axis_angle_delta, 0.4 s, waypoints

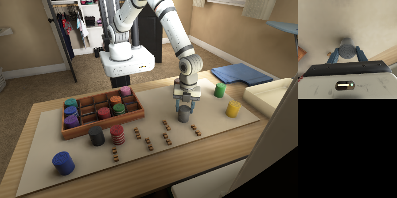R 641 156 75, 0 1 -100, 56 83 0, 53. Base. Camera 1115 -190 559, -76 27 -59, 36 93 -2

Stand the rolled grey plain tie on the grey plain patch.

position: -0.6 -2.2 6.8; rotation: -0.47 -0.88 -0.02 0.1; gripper: 4.3
